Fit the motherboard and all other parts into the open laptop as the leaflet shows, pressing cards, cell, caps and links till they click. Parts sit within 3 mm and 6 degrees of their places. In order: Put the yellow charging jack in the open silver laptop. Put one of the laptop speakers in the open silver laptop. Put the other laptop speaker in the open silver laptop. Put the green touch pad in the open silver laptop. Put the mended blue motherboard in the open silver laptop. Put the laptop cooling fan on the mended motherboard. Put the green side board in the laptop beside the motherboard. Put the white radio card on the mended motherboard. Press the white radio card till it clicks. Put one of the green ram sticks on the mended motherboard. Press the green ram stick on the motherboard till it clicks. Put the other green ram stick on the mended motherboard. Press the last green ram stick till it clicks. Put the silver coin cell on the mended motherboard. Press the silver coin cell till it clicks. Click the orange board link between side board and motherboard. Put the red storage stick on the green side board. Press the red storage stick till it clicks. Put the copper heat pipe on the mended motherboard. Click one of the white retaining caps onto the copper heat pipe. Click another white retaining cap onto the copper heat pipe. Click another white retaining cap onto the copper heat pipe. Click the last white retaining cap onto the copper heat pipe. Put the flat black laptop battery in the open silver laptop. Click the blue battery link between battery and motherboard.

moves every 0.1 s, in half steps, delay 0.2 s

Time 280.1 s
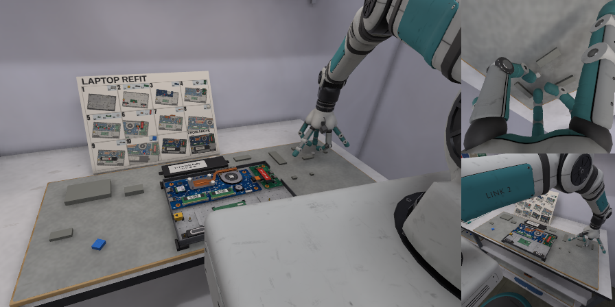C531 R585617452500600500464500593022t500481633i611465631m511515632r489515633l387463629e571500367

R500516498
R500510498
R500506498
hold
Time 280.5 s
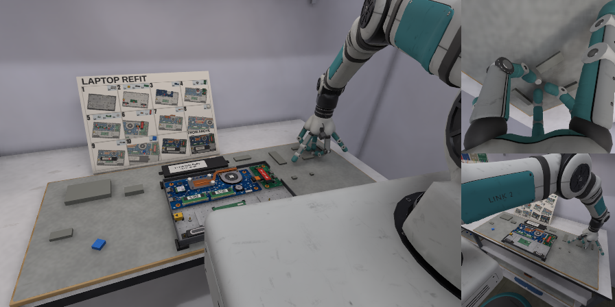C531 R585622452500600500463500593022t500481633i611465631m511515632r489515633l387463629e571503367

hold
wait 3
Rt500504500i502499498m498498500r502497500
Rt500505500m497496500r503496500
Rt500505500
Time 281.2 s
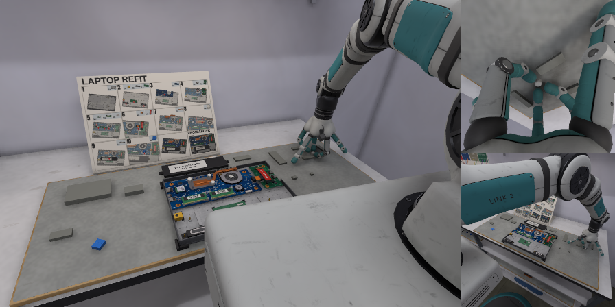C531 R585623452500600501463499593022t500481633i611465631m511515632r489515633l387463629e571504367

Rt500505500m497496500r503496500
Rt500505500m497496500r503496500
Rt500505500i502499498m497496500r503496500
Rm498498500r503496500
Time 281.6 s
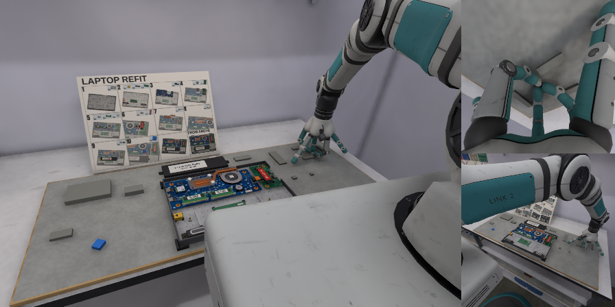C531 R585623452500600501463499593012t500487633i611464631m509512633r491512633l387463629e571504367

Rt500502498i501499499m499499498r501499498l501500501
R498500498t500502497i498500501r501499497l504501503
Ri497501503l505502504
Ri497501503l505502504
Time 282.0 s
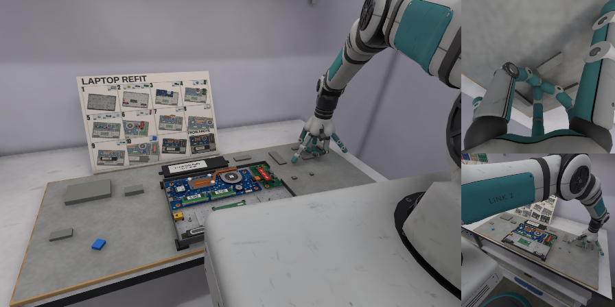C531 R585622452500600501463499593007t500489634i612464630m507510634r493509634l387463629e571504367

Ri495502504l506502505
R500496498i497501502
R500494498
R500490498i497501502l503501502
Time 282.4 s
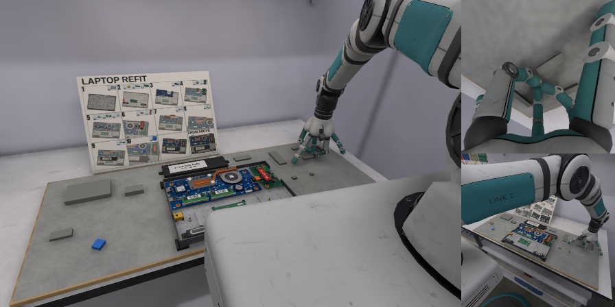C531 R585623452500600501463499593007t500490632i608465633m507510632r493510632l393465634e571504367

R500484498i496502503
R500480498
R500476498
R500476498
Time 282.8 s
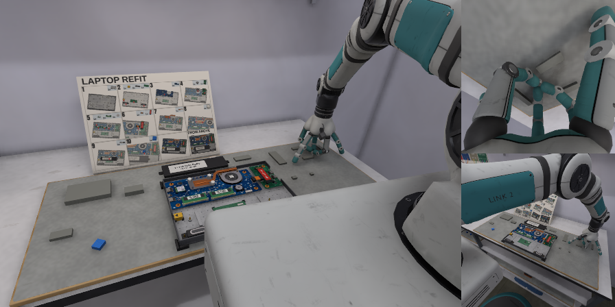C531 R585621452500600501463499593007t500490632i604466636m507510632r493510632l398467638e571503367

R498476498
R498482498
R500488498
R501494496
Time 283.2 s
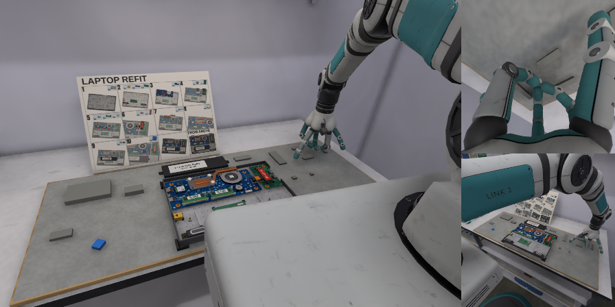C531 R585617452500600501463499593007t500490632i602467638m507510632r493510632l398467638e571499366

hold
hold
hold
hold
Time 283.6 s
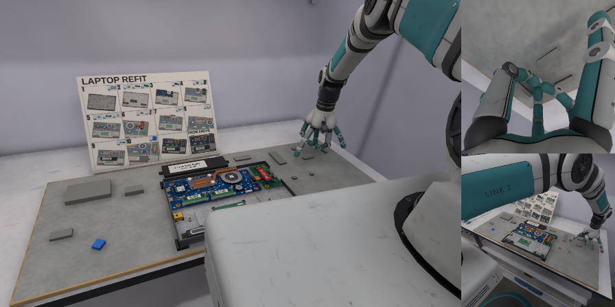C531 R585615452500600501463499593007t500490632i602467638m507510632r493510632l398467638e571498366

hold
R486486489
R469476481
R445472466
R425478455
R412480446t500501500m498499499
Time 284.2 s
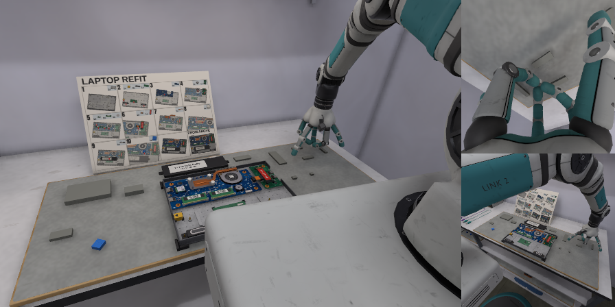C531 R581612450500600501463499593007t500490632i602467638m507510632r493510632l398467638e569494365

R406484443
R404488443498500502500
R406492444m499499499
R406494444
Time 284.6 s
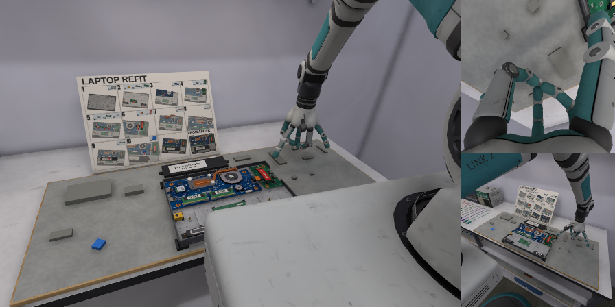C531 R562609439500600501463499593007t500490632i602467638m507510632r493510632l398467638e560480362

R406494444r502498499
R406494444
R406496444
R406498442
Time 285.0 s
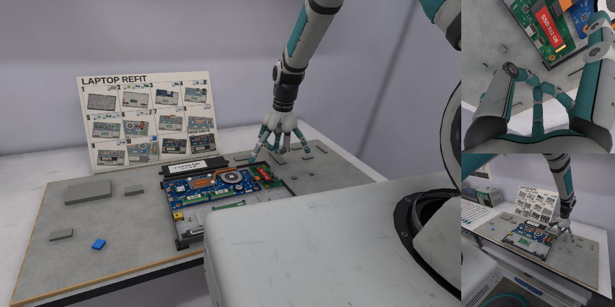C531 R541608427500600500463500593007t500490632i602467638m507510632r493509632l398467638e550472357

R406498442
R408500444
R408500444
R408502444
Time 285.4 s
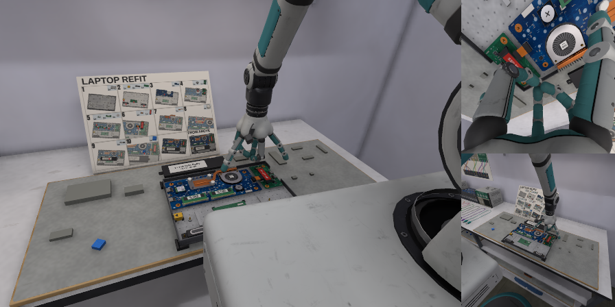C531 R521608415500600500463500593006t500490633i602467638m507510632r493509632l398467638e539467352

R406504444498502500500
R408506444
R412508445
R421510450
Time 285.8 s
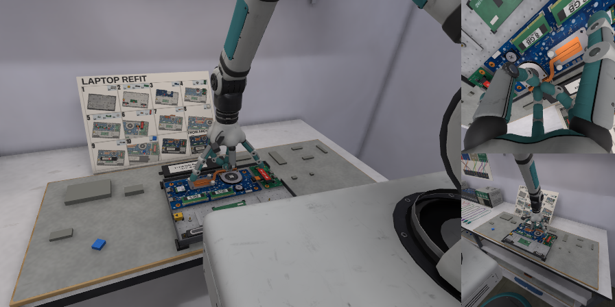C531 R501609403501600500464500593006t500490633i602467638m507510632r493509632l398467638e528465347

R432510458
R450512469
R469512481
R486510489
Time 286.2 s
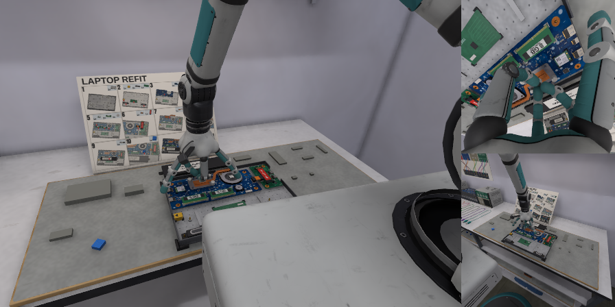C531 R484611393501600500464501593006t500490633i602467638m507510632r493509632l398467638e517466343

R495506495
hold
hold
hold
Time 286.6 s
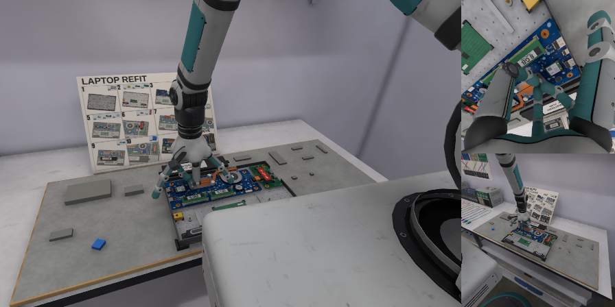C531 R481614391500600499464501593006t500490633i602467638m507510632r493509632l398467638e514468342

hold
hold
R504498499
R506498499
Rr502498497
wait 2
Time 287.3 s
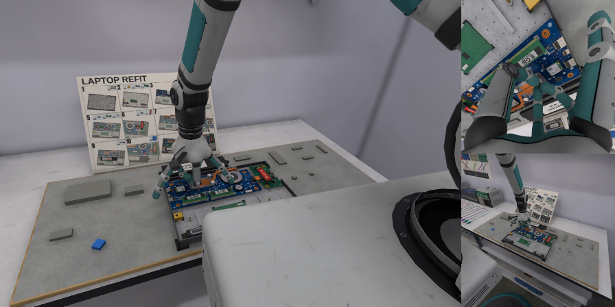C531 R481614391500600499464501593006t500490633i602467638m507510632r493509632l398467638e514468343

hold
hold
hold
R502502498502500502500
R502508498
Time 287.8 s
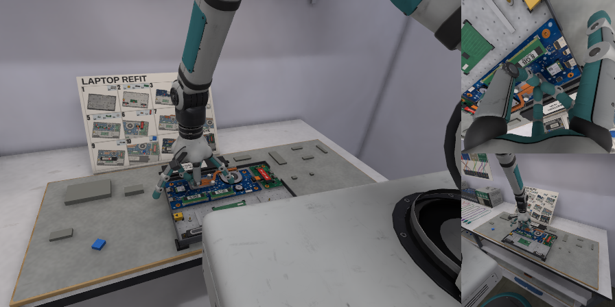C531 R481614391500600499464501593007t500490633i602467638m508510632r493509632l398467638e514468343

R502510498502498500500
R502510498
R502510498
R502508498
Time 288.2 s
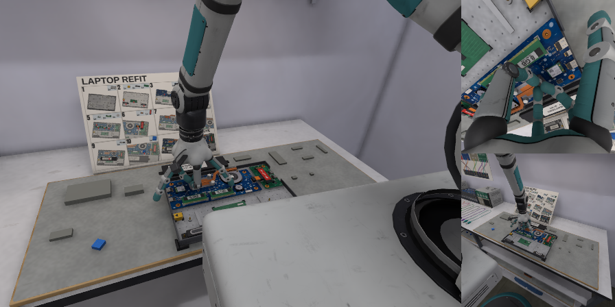C531 R481616391500600500463499593007t500490633i602467638m508510632r493509632l398467638e514468343

R502510498
R502512498
R502514498
R503514496
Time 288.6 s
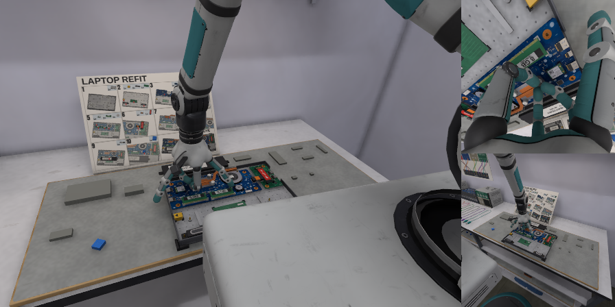C531 R481617391500600501463499593007t500490631i602467638m507510632r493510632l398467638e514469343

R503514496
R503514496
Rr501498500
hold
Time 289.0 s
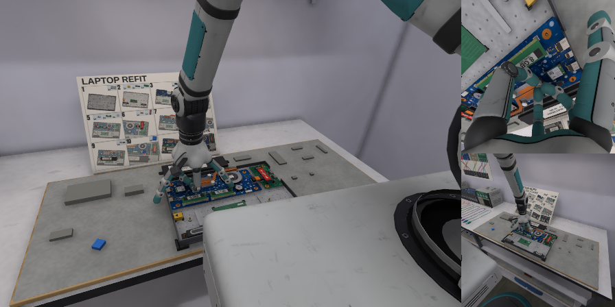C531 R481617392500600501463499593008t500489632i602467638m507510631r493510631l398467638e513470344

R505510495
R503502496t500503498
hold
R504500499
